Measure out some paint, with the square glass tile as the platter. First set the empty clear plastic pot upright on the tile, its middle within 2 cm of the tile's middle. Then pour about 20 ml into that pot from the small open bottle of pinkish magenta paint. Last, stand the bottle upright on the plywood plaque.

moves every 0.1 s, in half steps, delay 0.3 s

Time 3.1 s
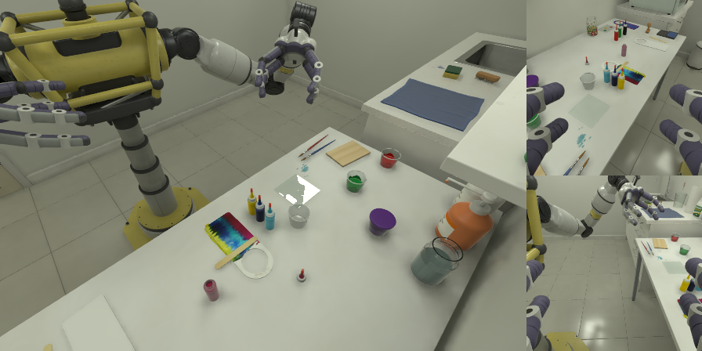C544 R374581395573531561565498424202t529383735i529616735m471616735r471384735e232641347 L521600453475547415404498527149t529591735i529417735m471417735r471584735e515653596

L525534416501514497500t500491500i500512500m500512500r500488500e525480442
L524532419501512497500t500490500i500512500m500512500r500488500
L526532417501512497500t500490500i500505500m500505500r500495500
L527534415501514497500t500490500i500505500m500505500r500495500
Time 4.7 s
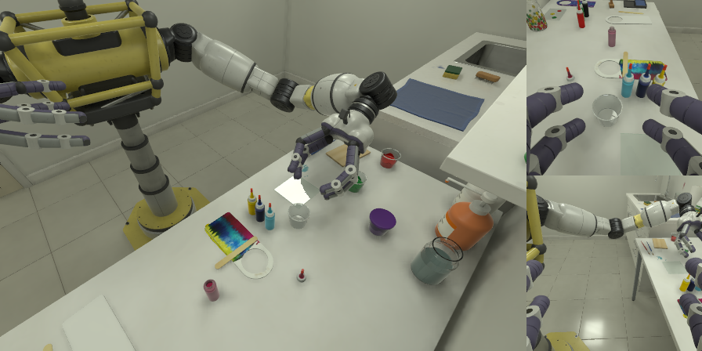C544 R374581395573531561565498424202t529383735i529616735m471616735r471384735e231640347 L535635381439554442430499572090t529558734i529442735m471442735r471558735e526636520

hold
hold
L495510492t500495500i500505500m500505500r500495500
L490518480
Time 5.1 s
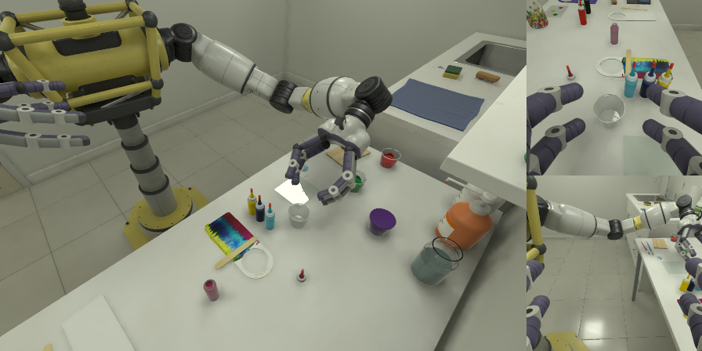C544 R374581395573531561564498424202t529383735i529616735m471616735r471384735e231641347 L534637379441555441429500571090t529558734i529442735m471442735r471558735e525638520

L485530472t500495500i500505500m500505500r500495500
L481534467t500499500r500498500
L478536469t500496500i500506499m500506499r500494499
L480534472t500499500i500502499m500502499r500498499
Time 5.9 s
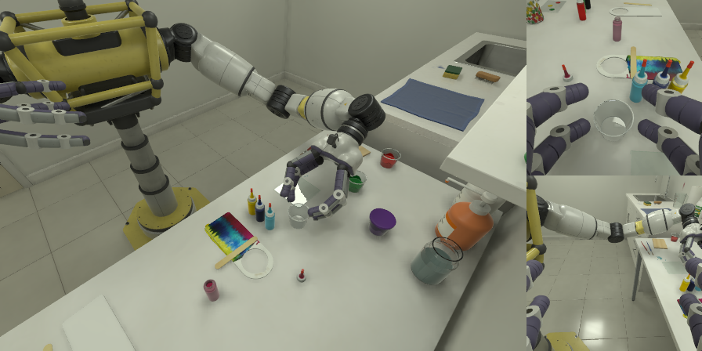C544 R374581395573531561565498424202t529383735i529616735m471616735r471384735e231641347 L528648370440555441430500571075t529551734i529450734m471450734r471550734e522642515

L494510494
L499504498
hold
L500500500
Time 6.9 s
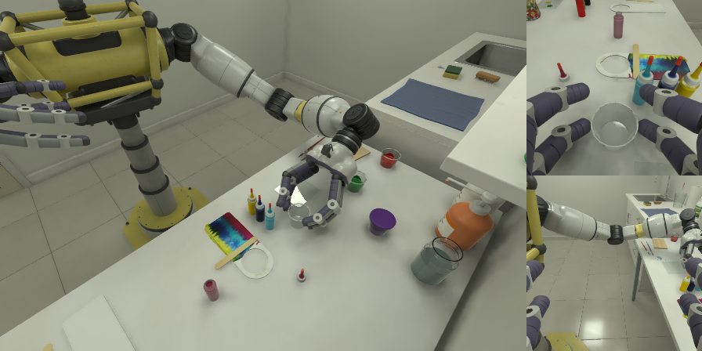C544 R374581395573531561564498424202t529383735i529616735m471616735r471384735e231641348 L525653367441555441429500571061t529543735i529456735m471456735r471544735e520644514

L500498500t500496500
L500482500i500503500
L500464504
L502446518500494500500
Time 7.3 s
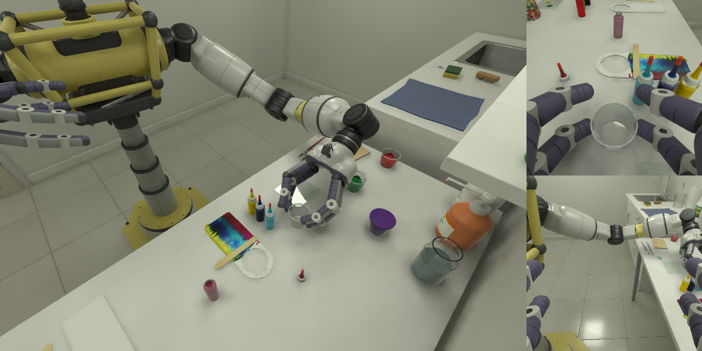C544 R374581395573531561564498424202t529383735i529616735m471616735r471384735e231641348 L525653367441555441429500571057t529542734i529459734m471458734r471542734e520644514

L503438536500488500500
L507450567500480500500
L507472595500474500500
L508490606497470502500
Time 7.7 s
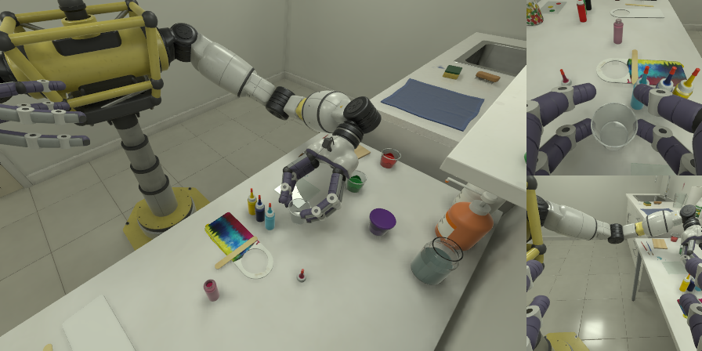C544 R374581395573531561564498424202t529383735i529616735m471616735r471384735e231641348 L525646368442555440428500569052t529539734i529461734m471459734r471542734e522643515

L508500606498472504500e501532653
L504516589498478504500
L503536569499484503500
L501550539499492503500
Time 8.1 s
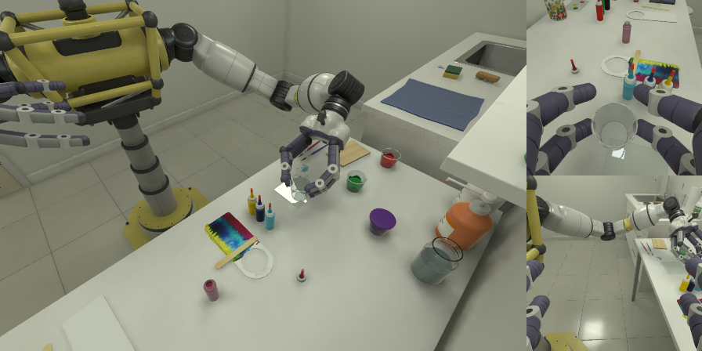C544 R374581395573531561564498423202t529383735i529616735m471616735r471384735e231641348 L528638386457556429415501553052t529539734i529461734m471459734r471542734e526646542

L502556515
L500546500
L500530500
L498516501
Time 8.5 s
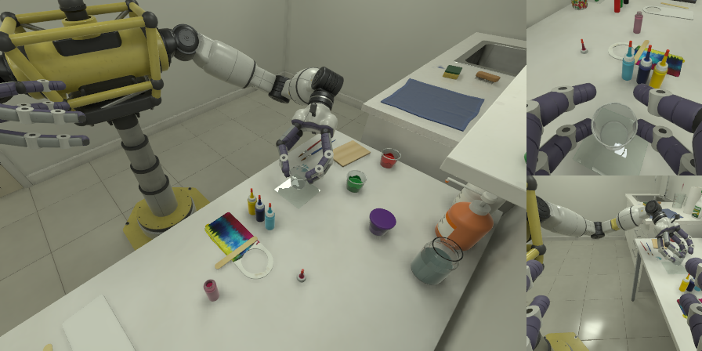C544 R374581395573531561564497423202t529383735i529616735m471616735r471384735e231641347 L529646400468555423408501539052t529539734i529462734m471459734r471542734e523652567

hold
hold
L500500500
Lm500502500
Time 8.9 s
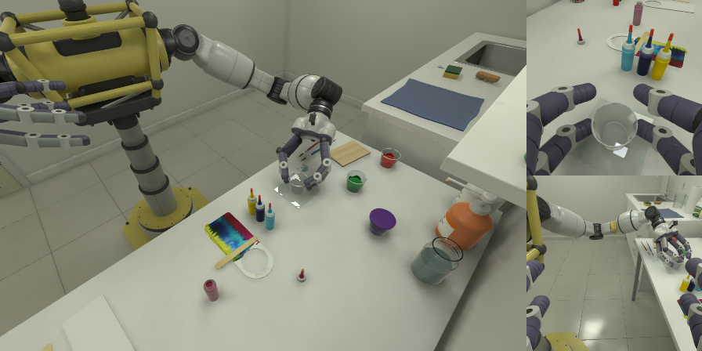C544 R374581395573531561564498424202t529383735i529616735m471616735r471384735e231641347 L529652401466554423409500540052t529539734i529462734m471459734r471542734e522653567

Lt500503500i500497500m500499500r500501500
Lt500510500i500490500m500492500r500507500
Lt500514500i500485500m500487500r500512500
L500498500t500512500i500487500m500488500r500511500
L501484502
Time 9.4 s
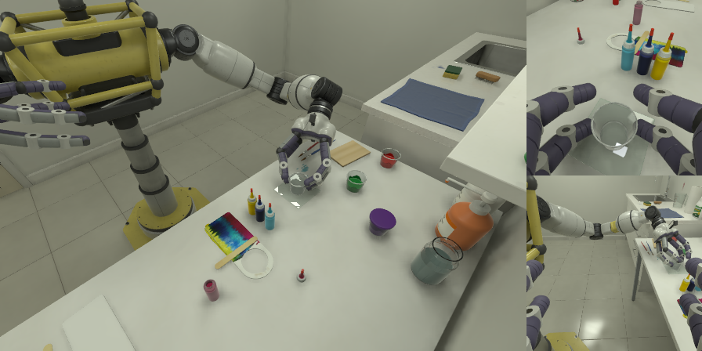C544 R374581395573531561564498424202t529383735i529616735m471616735r471384735e231641347 L529652400466555423409500541055t529541734i529460734m471458734r471542734e522653567

L502466503
L503442505
L502426506
L499416503500500500500e518470479
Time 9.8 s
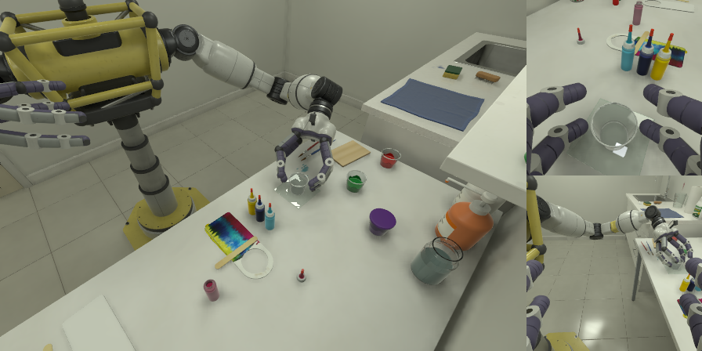C544 R374581395573531561564498424202t529383735i529616735m471616735r471384735e231641347 L529651401466554423409500541082t529554734i529447734m471446734r471553734e523653567

L492412495500498500500e517472470
L475426471500496500500
L454446446498492501500
L440470424498490501500
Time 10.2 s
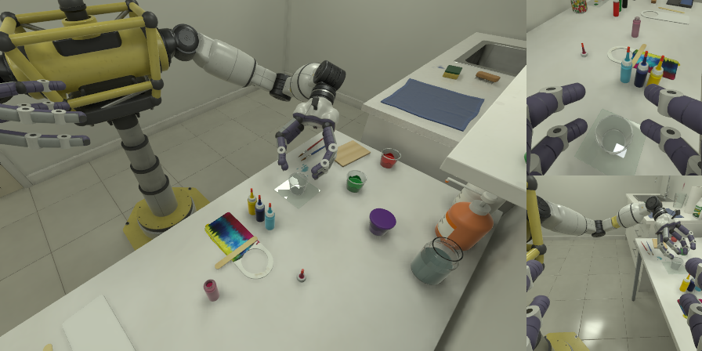C544 R374581395573531561565498424202t529383735i529616735m471616735r471384735e231641347 L529633401467554423408500540083t529555734i529446734m471446734r471554734e527645563

L433486417497490499500
L430498414496488500500
L430500414496488500500e480524427
L431500416496490500500
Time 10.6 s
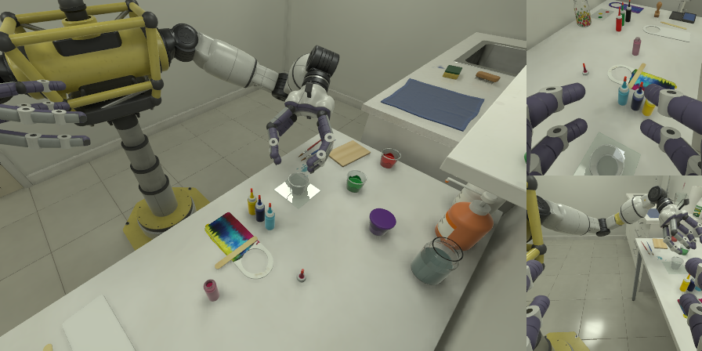C544 R374581395573531561565498424202t529383735i529616735m471616735r471384735e232641347 L519623389471555422406500534084t529555734i529446734m471446734r471554734e528643549

L431500416496490500500
L427502414496488500500
L429500413497488499500e470518415
L430500414497488499500e465516411
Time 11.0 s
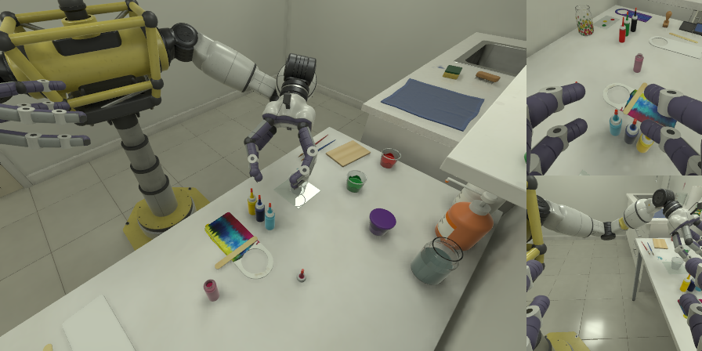C544 R374581395573531561565498424202t529383735i529616735m471616735r471384735e232640347 L507622373477554419404500527084t529555734i529446734m471446734r471554734e525646536

L430502414498488501500e462512410
L430500414496488500500e459510412
L430502414496488500500e454508416
L432512418497488499500e450510420
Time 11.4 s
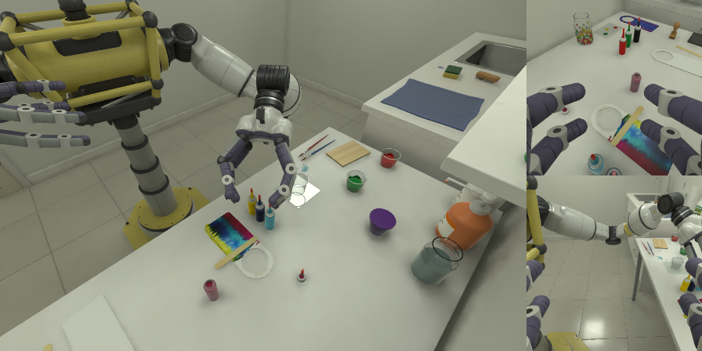C544 R374581395573531561565498424202t529383735i529616735m471616735r471384735e232641347 L490622351485553417402500517084t529555734i529446734m471445734r471554734e517648512

L435524423497490499500e448516429
L446544437497492499500
L467558459497494499500
L484556482
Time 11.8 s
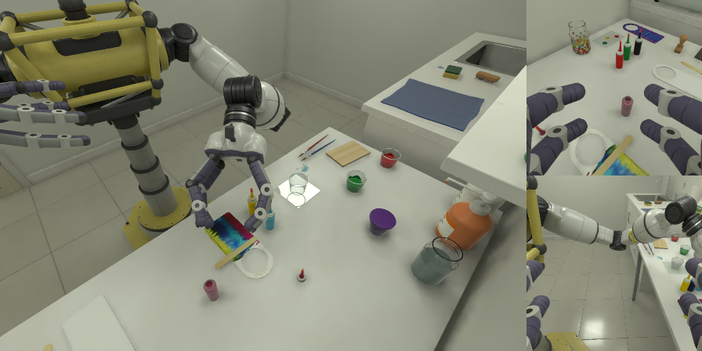C544 R374581395573531561565498424202t529383735i529616735m471616735r471384735e232640347 L477622335491553416400500510084t529555734i529446734m471445734r471554734e510648497

L494546494
L500528500
hold
hold
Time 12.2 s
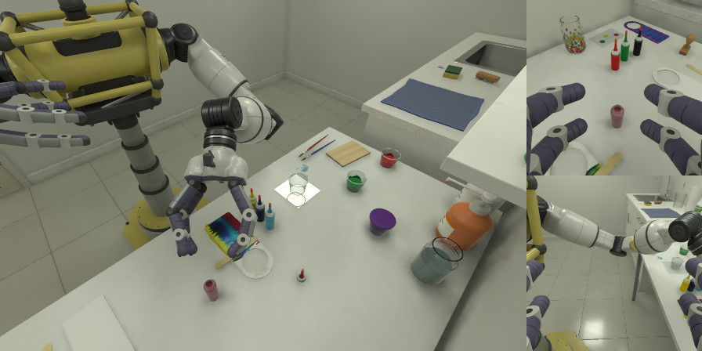C544 R374581395573531561565498424202t529383735i529616735m471616735r471384735e232641347 L469632325496552415400500505084t529555734i529446734m471445734r471554734e503653491

hold
hold
L500500500
L498504497t500490500i500510500m500510500r500490500
L497514488t500489500i500511500m500512500r500489500
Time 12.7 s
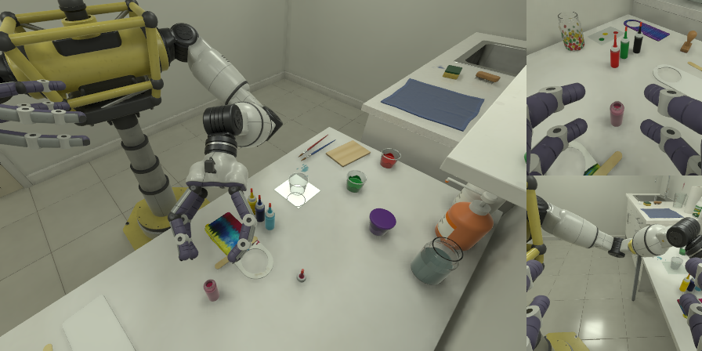C544 R374581395573531561564498424202t529383735i529616735m471616735r471384735e231641347 L469636325495552415400500506084t529555734i529446734m471445734r471554734e502655492

L495528477t500489500i500511500m500512500r500489500
L491536468t500489500i500511500m500512500r500489500
L491538463t500489500i500511500m500510500r500490500e473518484
L492538465t500498500i500504500m500504500r500496500e474518485
L494538468t500498500i500502500m500503500r500498500
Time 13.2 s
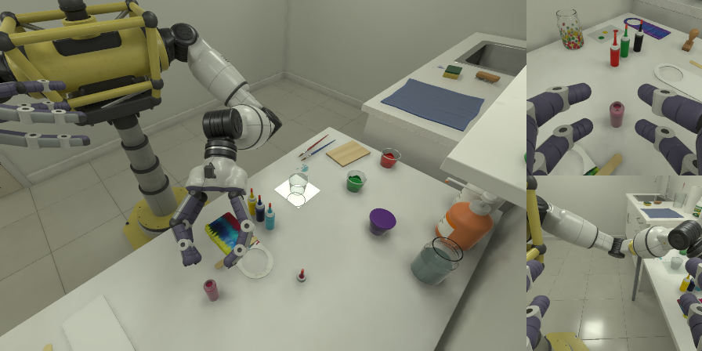C544 R374581395573531561564498424202t529383735i529616735m471616735r471384735e231641347 L469639323495552415400500506063t529544734i529455734m471456734r471544734e501656491

L496534472t500498499i500503499m500504499r500497499
L497530476t500492499i500509498m500510498r500490498
L499526479t500500501i500501500m500501500r500499500
L499516487t500497499i500505499m500505499r500495499
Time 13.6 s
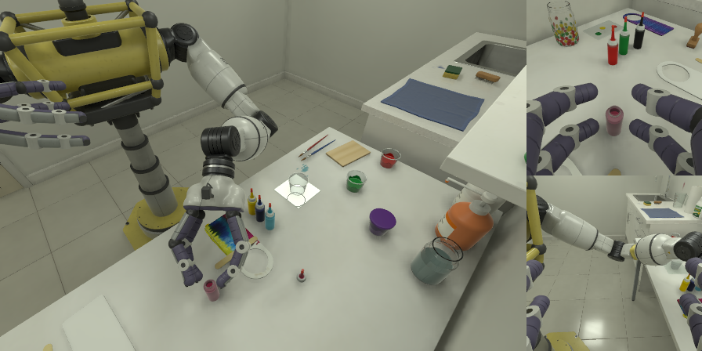C544 R374581395573531561565498424202t529383735i529616735m471616735r471384735e231641347 L467647315495552415400500506048t529537734i529463734m471464734r471536734e496658488

Lt500502501i500497502m500496502r500503502
L500502500m500497501
Lm500496501r500503501
hold
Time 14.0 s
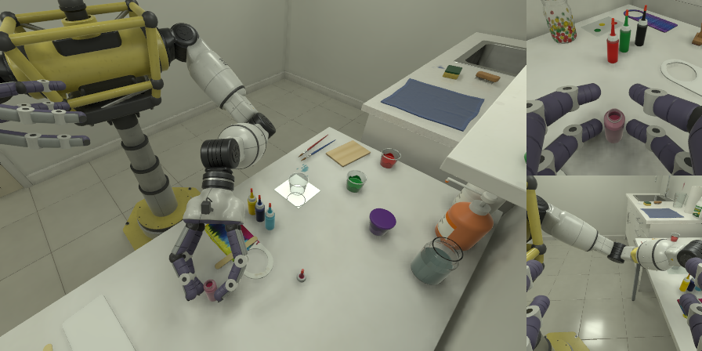C544 R374581395573531561564498424202t529383735i529616735m471616735r471384735e231641347 L467653310495552415400500506038t529532734i529469733m471470733r471531733e494660486

Lt500508501i500495501m500503501r500497501
Li500494501m500503501r500497501
Lt500508500m500504500
Lt500507500i500495500m500505500r500495500
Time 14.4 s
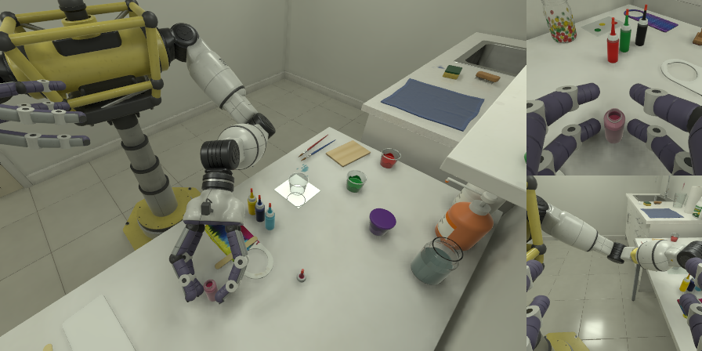C544 R374581395573531561564498424202t529383735i529616735m471616735r471384735e231641347 L467653310495552415400500506042t529534735i529466735m471467735r471533734e494660486

Lt500508500i500495500m500505499r500495499
Lt500508500i500495500m500505499r500495499
Lt500508500i500495500m500505499r500494499
Lt500508500i500495500m500505500
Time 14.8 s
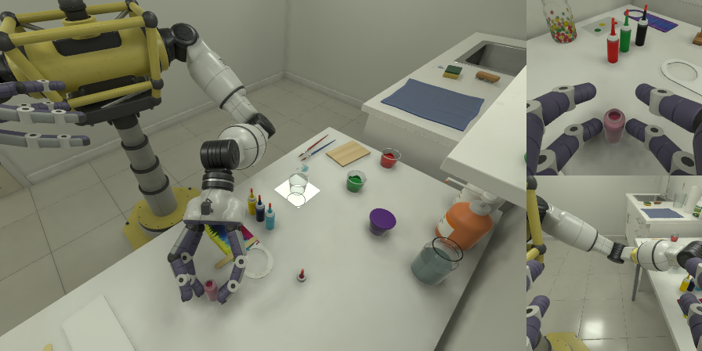C544 R374581395573531561564498424202t529383735i529616735m471616735r471384735e231641347 L467653310495552415400500506057t529544735i529461736m471471735r471530735e494660486

Lt500508500i500495500
Lt500508499i500495500
Li500495500m500504499
Li500495500r500495499
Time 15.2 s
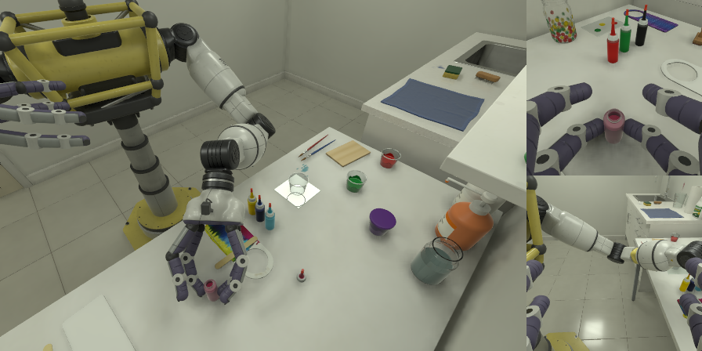C544 R374581395573531561564498424202t529383735i529616735m471616735r471384735e231641347 L467653310495552415400500506074t529554735i529454736m471474735r471526735e494660486

Li500495500
L500492500
L500476500
L499456503
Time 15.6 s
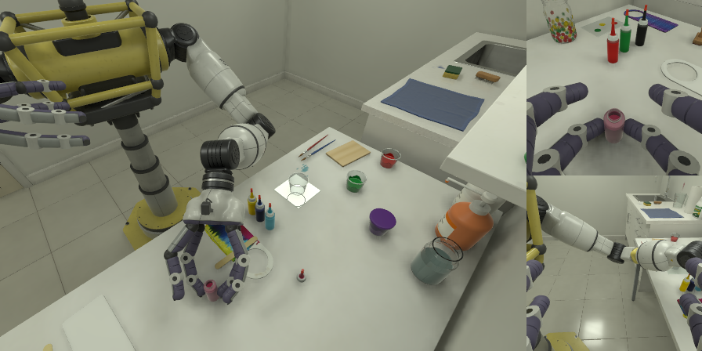C544 R374581395573531561564498424202t529383735i529616735m471616735r471384735e231641347 L467653310495552415400500506088t529562734i529448736m471475736r471526735e494660486

L500436504
L502424506e509466478
L504416510e509462478
L506416517e515458483
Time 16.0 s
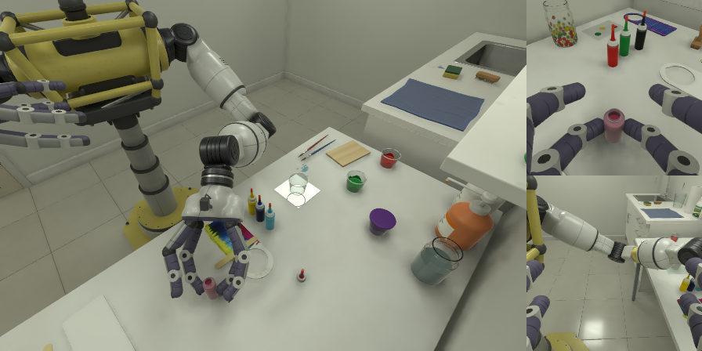C544 R374581395573531561564498424202t529383735i529616735m471616735r471384735e231641347 L467646311495552414400500506091t529562734i529445736m471475736r471526736e496656484

L518420529504502500500e526454493
L529430543507504500500e535458506
L543444561507506500500e543464523
L551462574509506499500e547472541
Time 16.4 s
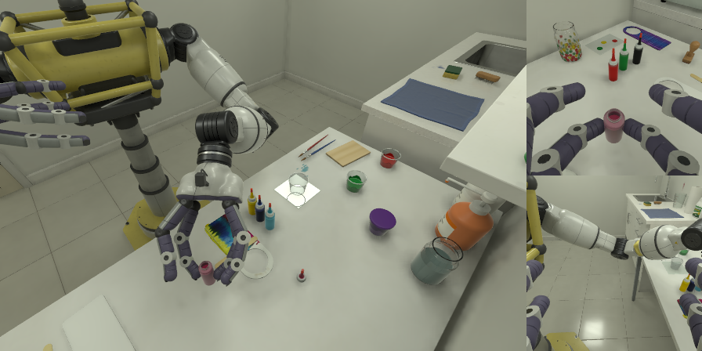C544 R374581395573531561565498424202t529383735i529616735m471616735r471384735e231641348 L467630313495552415400500505091t529562734i529445736m471475736r471526736e498650481

L561482582512506500500e550480553
L562494587512508500500e550484561
L564502587512508500500e548486565
L565502589513508499500e543484565
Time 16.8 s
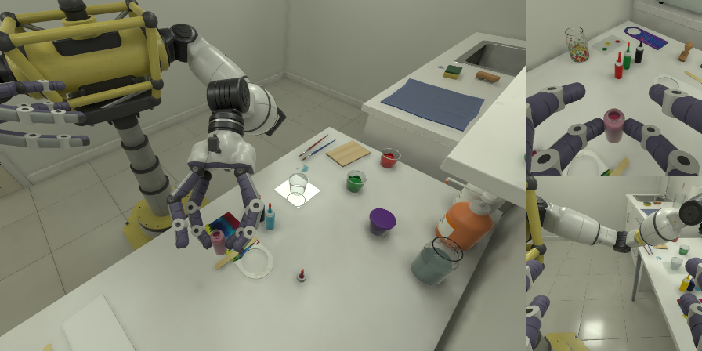C544 R374581395573531561564498423202t529383735i529616735m471616735r471384735e231641348 L477618328493556418400501509091t529562734i529445736m471475736r471526736e509641489

L563502588513508499500e539482563
L564502587514508500500e539480563
L564502587514508500500e537478562
L563502585513508499500e533478560
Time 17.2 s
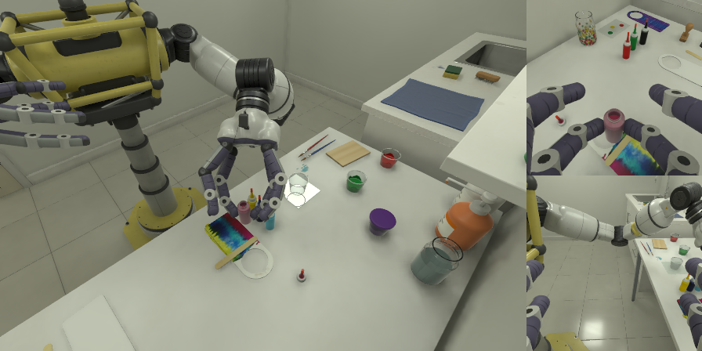C544 R374581395573531561564498423202t529383735i529616735m471616735r471384735e231641348 L489618345490562422401501513091t529562734i529445736m471475736r471526736e516640500

L563502588515506498500e531478561
L563502588513506499500e528476560
L564502590513508499500e527476561
L566502591515508498500e524476561
